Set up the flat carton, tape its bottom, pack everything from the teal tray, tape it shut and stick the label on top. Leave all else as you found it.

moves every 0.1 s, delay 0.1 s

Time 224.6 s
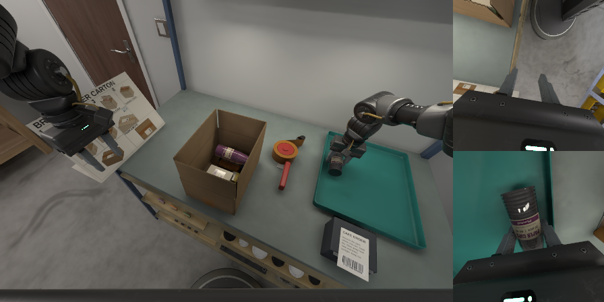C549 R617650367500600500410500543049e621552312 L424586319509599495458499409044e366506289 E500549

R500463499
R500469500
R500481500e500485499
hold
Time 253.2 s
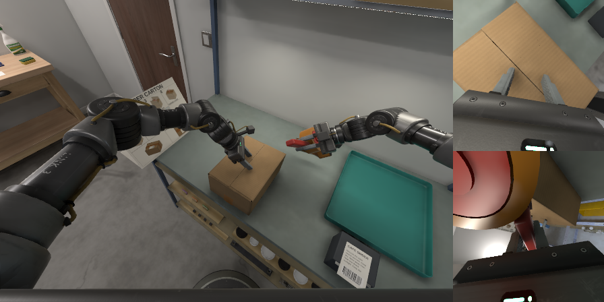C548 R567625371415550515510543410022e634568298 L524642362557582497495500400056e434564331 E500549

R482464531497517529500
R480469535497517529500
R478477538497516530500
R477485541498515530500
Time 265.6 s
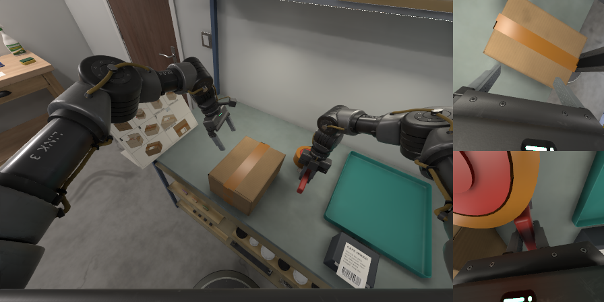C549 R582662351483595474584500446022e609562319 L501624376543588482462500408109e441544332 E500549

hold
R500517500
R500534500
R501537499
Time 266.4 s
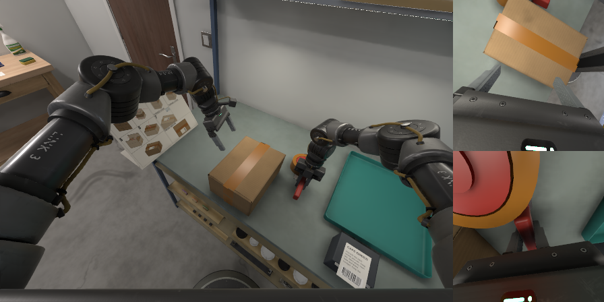C549 R582676351483595474584500446022e604572320 L501624376543588482462500408109e441544331 E500549

hold
hold
hold
hold
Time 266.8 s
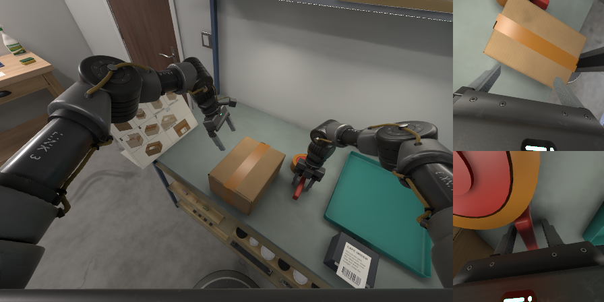C549 R583677351483595474584500446059e603573320 L501624376543588482462500408109e441544332 E500549

R499497499
R500485499
R500470500
R501456500
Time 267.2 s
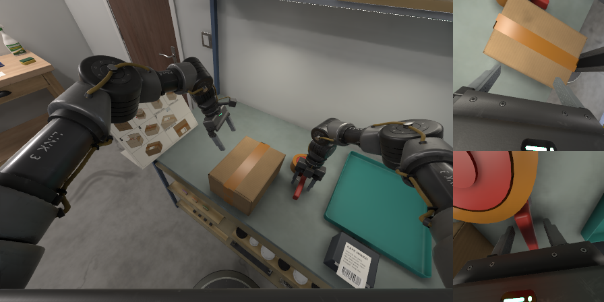C549 R583673351483595474584500446060e605571320 L501624376544588482462500408109e441544332 E500549

R500453499
R500467500
hold
R499499500
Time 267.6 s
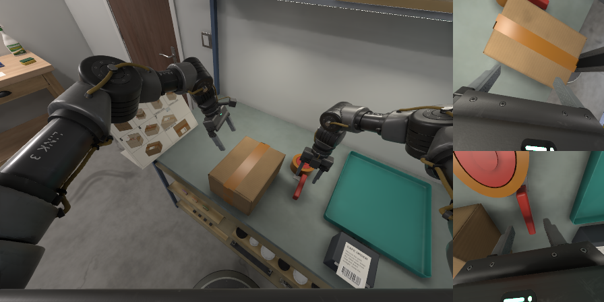C548 R583658351483595475584501446060e611560319 L501624376544588482462500408109e441544332 E500549

hold
R500500500
R496489497503502502500 L487493498500498500500
R489468493510505506500 L465481495500494501500
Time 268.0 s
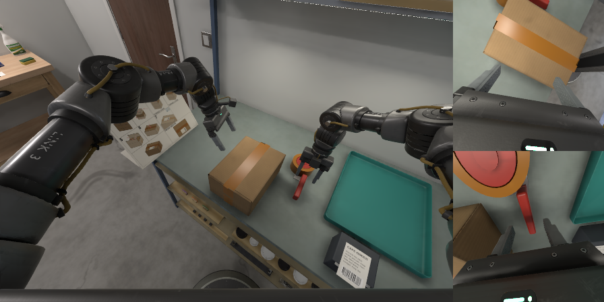C549 R582658351483595474584501446060e611560318 L501624376543588482462500407109e441544331 E500549

R484451489515508510500e556475461 L447472492500490501500
R481444487517508511500e554477456 L440468489500489500500
R480443487517508512500e546483454 L439468489500489500500e431480485
R481444488517508512500e540488454 L440469492500489500500e436478480
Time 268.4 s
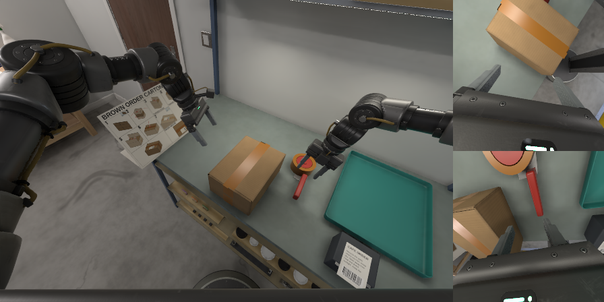C549 R576637347469595497577523441060e630550306 L480611373545589489475500403109e417535330 E500549

R482444490517508513500e535487456 L442468494500489500500
R483447489516508513500 L442472492499490500500
R482444489517508513500 L454475493499492499500
R482444488517508513500 L476487495
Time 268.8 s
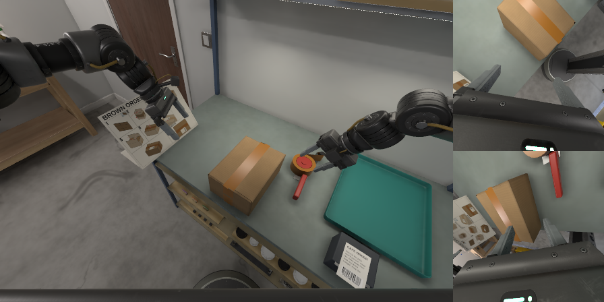C549 R569616343455586523564549441060e644547287 L456600370546589496490500400109e392529321 E500549

R486456490513506510500 L494497499
R494477496506503506500
L502501502
hold
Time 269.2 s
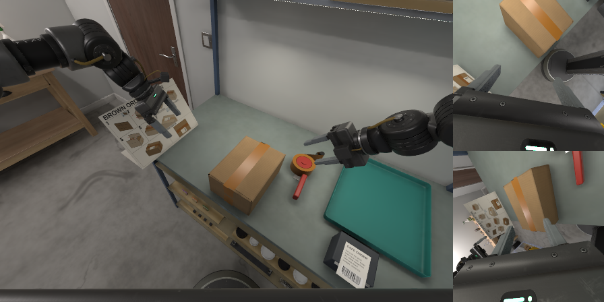C548 R564601340448576539553565445060e650546276 L453599370547588496492500400109e388528318 E500549

hold
hold
hold
R501500498 L501499499
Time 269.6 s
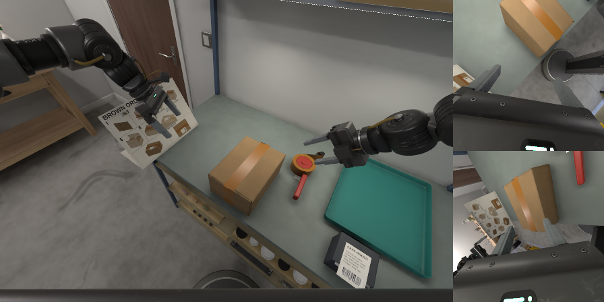C549 R564602340448576539553565445060e650546276 L453599369547588496492500400109e388528318 E500549

R501500498 L501499499
hold
L500500499
hold
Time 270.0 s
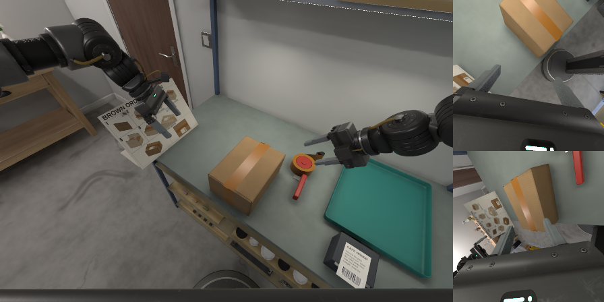C549 R564602339448576539553565445060e650546275 L453598369547588496492500400109e387528318 E500549

hold
hold
L500500500 B500500503
B500500511
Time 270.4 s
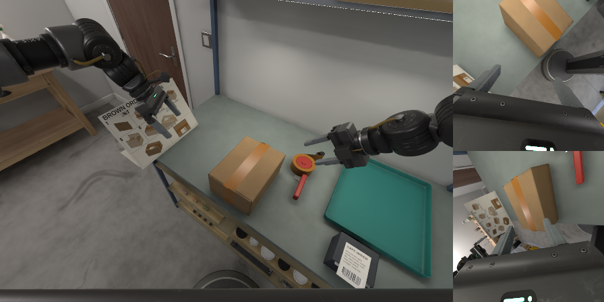C549 R564601339448576539553565445060e650546275 L453599369547588496492500400109e387528318 E500549

B500500522
R498500500 B500500533
L497500499 B500500542
L497500499500499500500 B500500551
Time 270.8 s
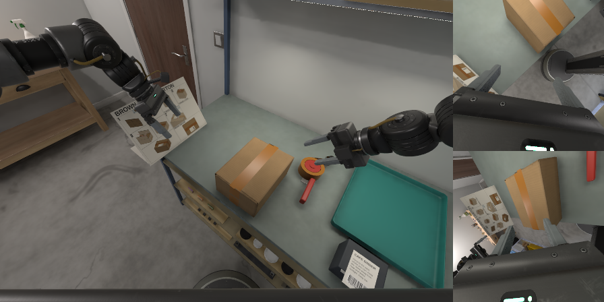C549 R564602339447576539553565445060e651546273 L453599369547588496492500400109e389528319 E500549

R498500500 B500500558
L499500500 B500500565
R499499500 B500500572
B499500576
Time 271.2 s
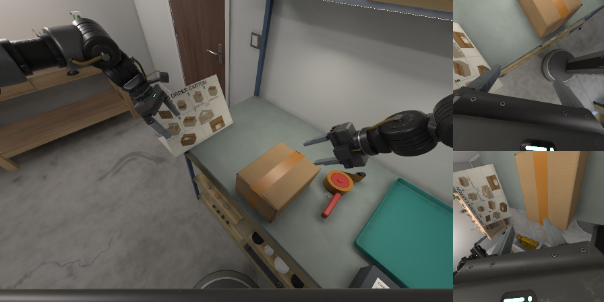C549 R564602339447576539553565445060e651546272 L452599369547588496493500400109e389528320 E500549

L498500499 B499500580
B500500582
B500500583
R500500500 B500500583
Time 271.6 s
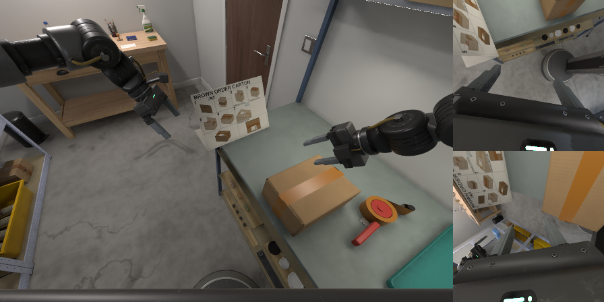C549 R564601339448576539553565445060e652546271 L452599369547588496493499400109e390528321 E500549

B500500580
B500500577
B500500573
B500500566
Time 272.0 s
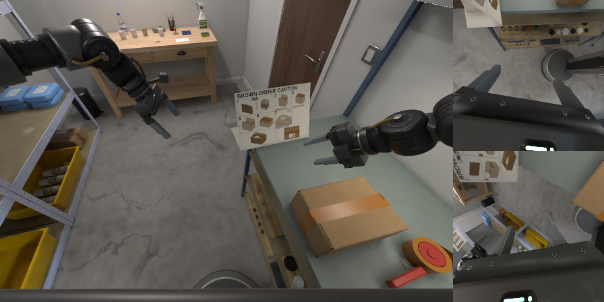C549 R564602339448576539553565445060e650546276 L452599369547588496493499400109e387528317 E500549

L501499500 B500500559
R501500499 B500500551
L502500500 B500500541
R502500499 B499500533
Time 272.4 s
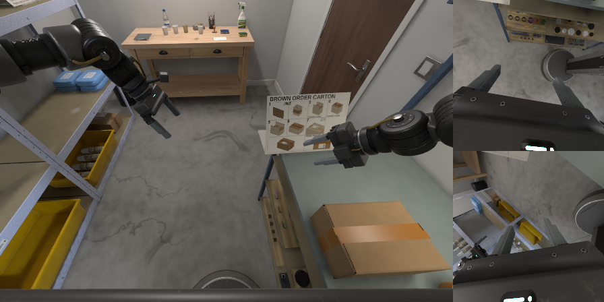C549 R564602339448576539553564445060e651546273 L452599369547588496493500400109e389528319 E500549

B499500523
L501499499 B500500513
R502500499 L502499500 B503500504
R502500500 B510500499
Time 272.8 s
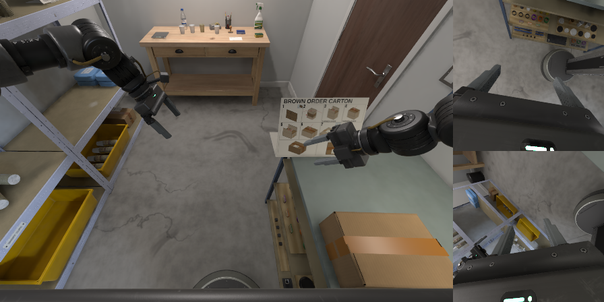C549 R564601339448576539553565445060e651546276 L453599369547588496493500400109e387528318 E500549

B520500498
B531500499
L499503504 B542500499
B550500498
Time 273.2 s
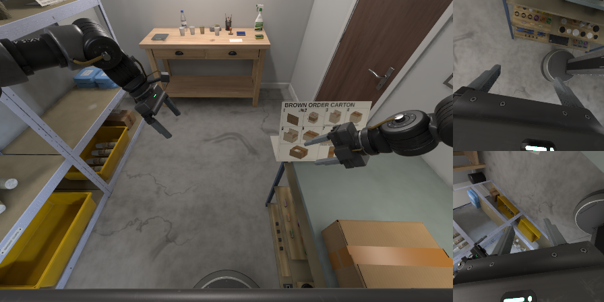C548 R564601339448576539553565446060e650546275 L453598369547588497493500400109e387528317 E500549

B558500498
L501501502500501500500 B562500499
L501500501 B566500499
B569500499
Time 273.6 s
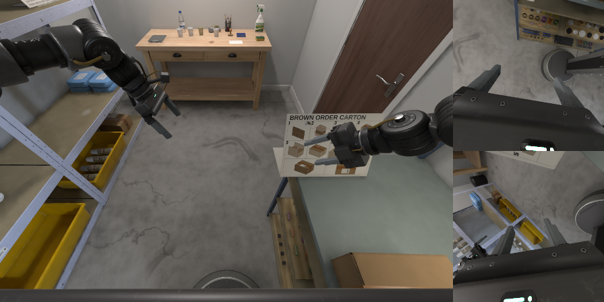C549 R564601339448576539553565445060e650546276 L453599369547588496492500400109e387528318 E500549

B568500499
B566500500
B562500500
B555500500
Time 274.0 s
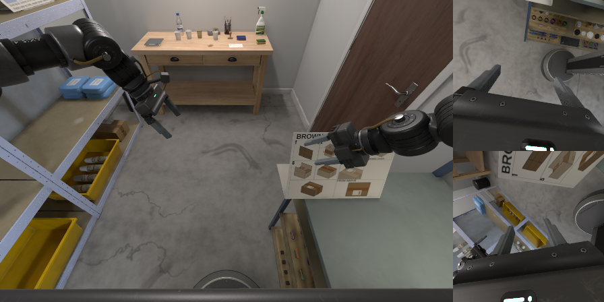C549 R564602339448576538553565445060e650546271 L453599369547588496492500400109e387528314 E500549

B548500500
B540500500
B530500500
B519500500
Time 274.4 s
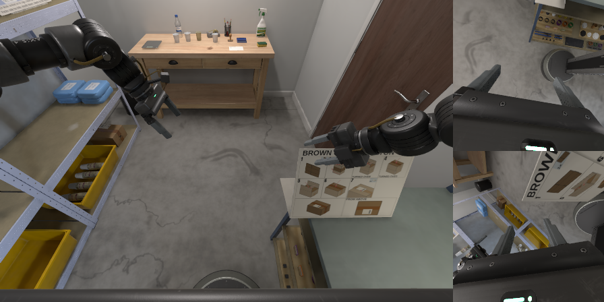C549 R564602339448576538553564445060e650546275 L453599369547588496492499400109e387528317 E500549

hold
B501500498
B499500493
B500500488
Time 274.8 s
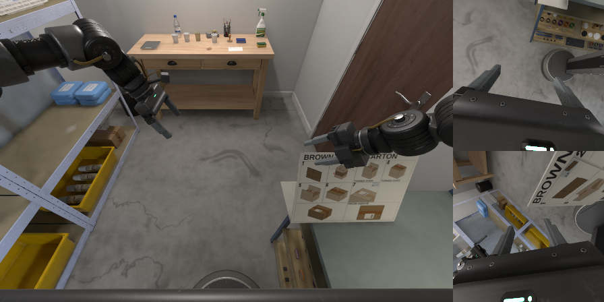C549 R564602339448576539553565445060e650546276 L453599369547588496492500400109e387528317 E500549

B500500482
B500500477
R501501501 B500500470
L501499499 B500500465
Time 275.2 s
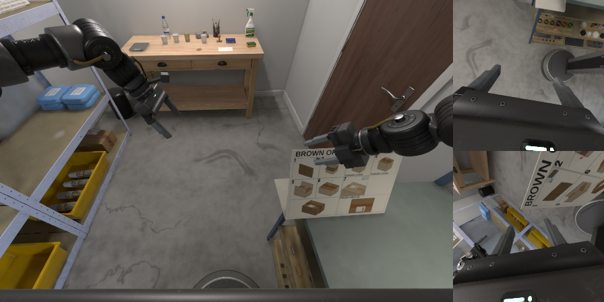C549 R564602339448576538553564445060e650546276 L453599369547588496492500400109e386528316 E500549

B500500461
B500500456
L501500500 B500500451
B500500446
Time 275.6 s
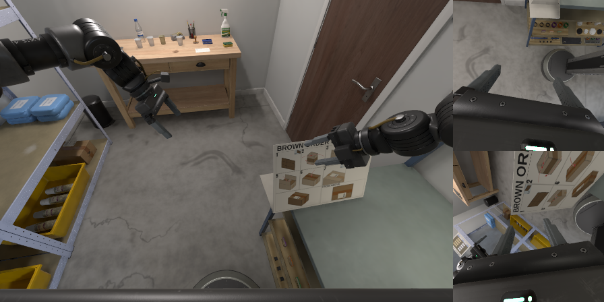C548 R564601339448576539553565445060e649546279 L453598369547588496492500400109e386528316 E500549

R501500500 B500500443
B500500438
L501499499 B500500434
B500500431
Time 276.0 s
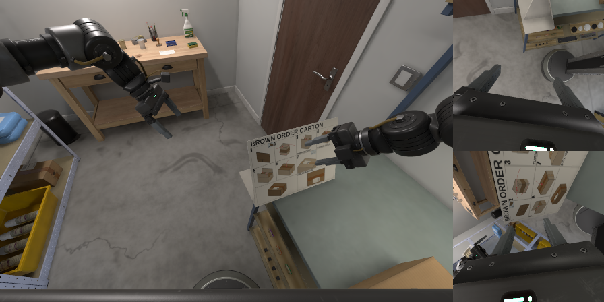C549 R565602339448576539553565445060e649546279 L453599369547588496492500400109e385528315 E500549

B500500427
B500500425
B500500422
B500500419
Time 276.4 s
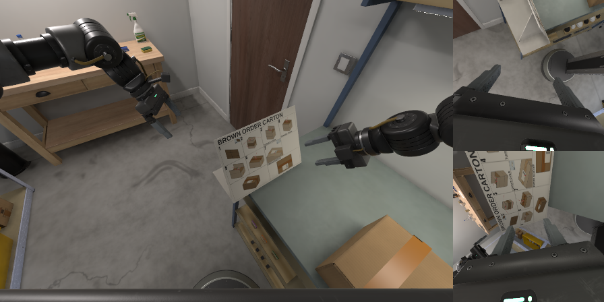C549 R565602339448576539553565445060e649546279 L453599369547588496492500400109e385528314 E500549

R501500498 L501499499 B500500416
B500500415
B500500414
B500500413
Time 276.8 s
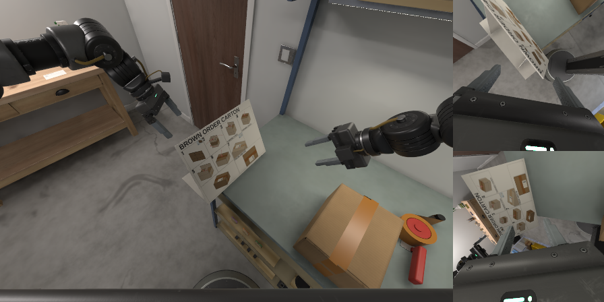C549 R565602339448576539553565445060e649546279 L453599369547588496492500400109e385528314 E500549

B500500412
B500500412
B500500410
B500500412
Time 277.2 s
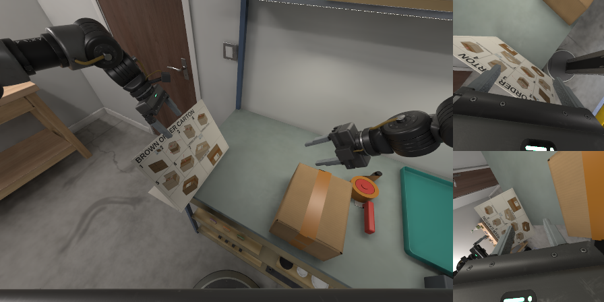C549 R565602339448576539553565445060e651546275 L453599369547588496492500400109e388528318 E500549

B500500411
B500500412
B500500414
B500500415
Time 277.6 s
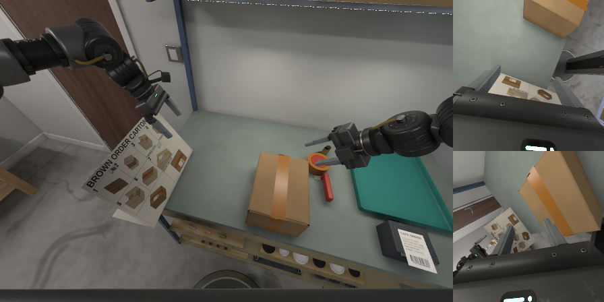C549 R565602339448576539553565445060e649546279 L453599369547588496492500400109e385528314 E500549

B500500418
B500500419
B500500421
B501500425
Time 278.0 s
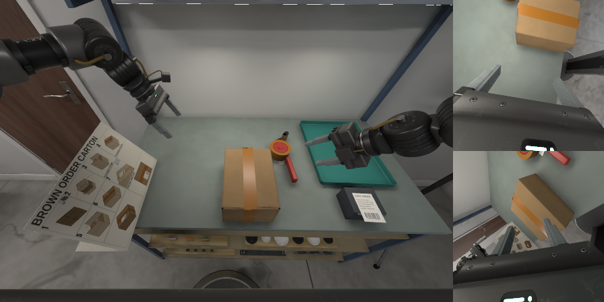C549 R565602339448576539553565445060e649546279 L453599369547588496492500400109e385528314 E500549

B501500429
B500500431
B499500434
R499499500 L499500499 B500500438
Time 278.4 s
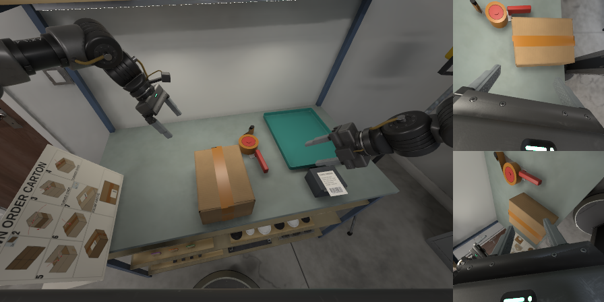C549 R565602338448576539553565445060e649546278 L453599369547588496492500400109e385528315 E500549

B500500443
B500500447
B500500452
L498500500 B500500456
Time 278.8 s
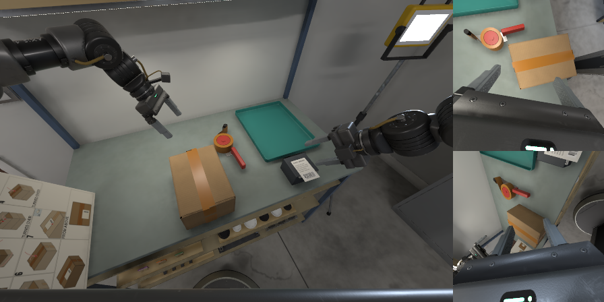C549 R564602339447576539553565445060e649546278 L453599369547588496492500400109e386528316 E500549

B500500461
R499500499 B500500466
R499500500 B500500472
B500500477
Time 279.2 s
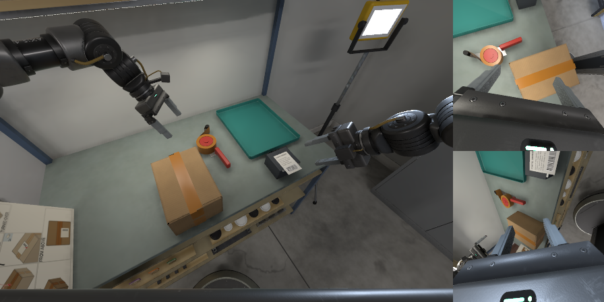C549 R564602339447576539553565445060e650546277 L453599369547588496492500400109e386528317 E500549

B500500482
R498500500 L498500499 B500500488
B500500493
hold
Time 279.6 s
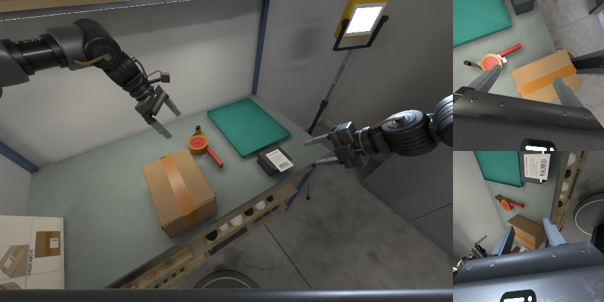C549 R564602339447576539553565445060e650546276 L453599369547588496492500400109e387528317 E500549

hold
hold
L476500493
L452500485
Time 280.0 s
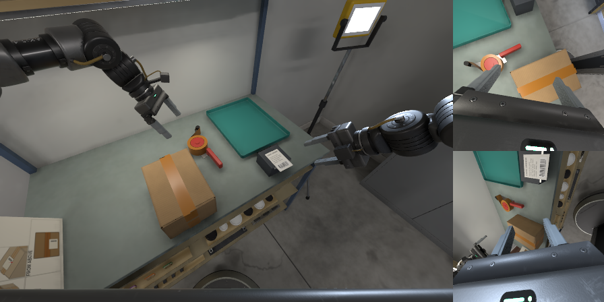C549 R564602339448576539553565445060e650546275 L452599369547588496492500400109e387528318 E500549

L437500481
L437500480
L438499481
L440500482e471497471
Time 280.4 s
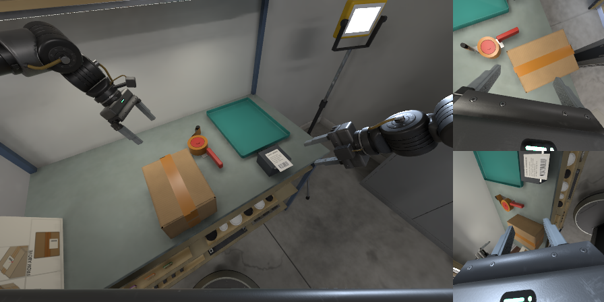C549 R564601339448576539553565445060e651546276 L428599361547588496492500400109e373528308 E500549

L441500483e476495473
L444500483
L463500488
L485500495
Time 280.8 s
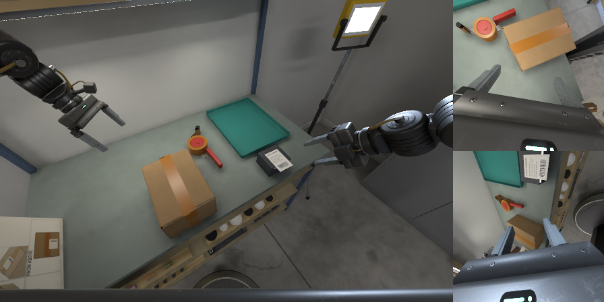C549 R564602339447576539553565445060e650546275 L404599354547588496492500400109e361527296 E500549

L499500500
hold
hold
hold
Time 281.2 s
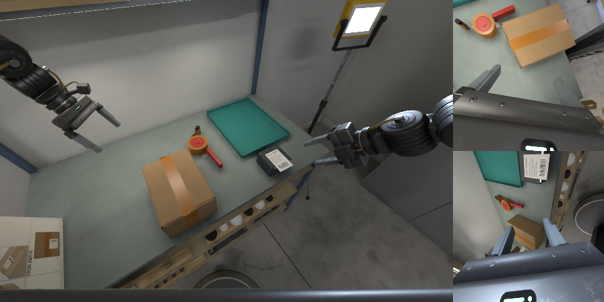C549 R564602339448576539553565445060e650546275 L403599354547588496492500400109e360527294 E500549

hold
L499500501
L500501502
hold
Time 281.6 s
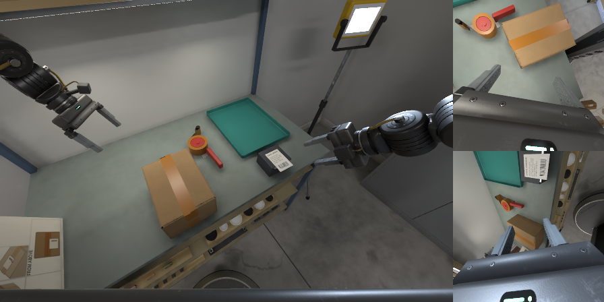C549 R564602339448576539553565445060e651546276 L403599354547588496492500400109e361527295 E500549

hold
hold
L501499500
R502512504500500500493 L500499499
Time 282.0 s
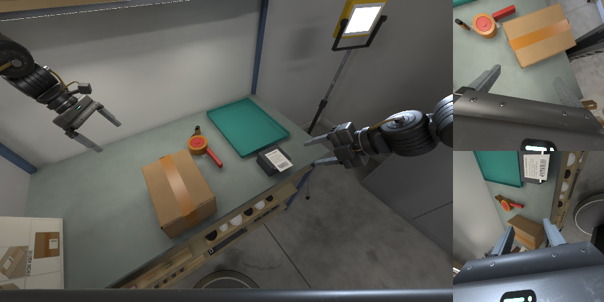C549 R564602339448576539553565445060e650546275 L403599354547588496492500400109e361527295 E500549

R507534511
R510552517503502502487
R510557518508504505500 L501500501
R509556517514508509493 L501500501
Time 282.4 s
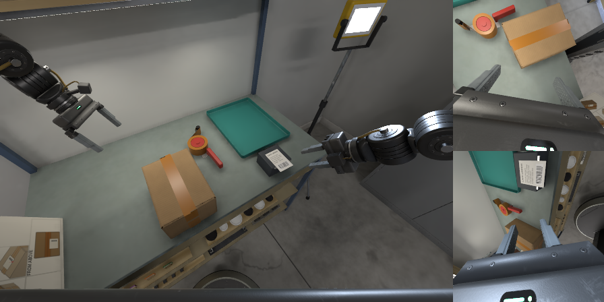C549 R566616344447574541551567446047e650552276 L403599354547588496492500400109e361527295 E500549

R508553516519511512500
R508550514523514514494
R508550514524514515500e489553495
R509551514524514515500e479563502
